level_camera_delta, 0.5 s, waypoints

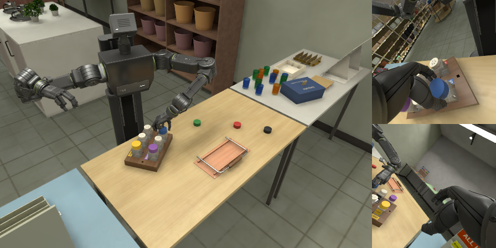R -470 617 894, 47 87 -18, 81 -50 -31, 55, tips 12 6 104, 20 73 105, 5 73 105, -8 34 55, -18 33 50. L -106 861 1061, 1 100 0, 100 -1 3, 54, tips 12 -6 105, 20 -72 105, 5 -72 105, -8 -35 50, -18 -34 45. Base. Camera 970, 1 61 79, 100 -2 0

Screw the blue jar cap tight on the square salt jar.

R500500500500500500499t500500500i500500500m500501500r500500499l500500500 L501500500499401501500t500501500i500501500m500500500r500502505l500501504
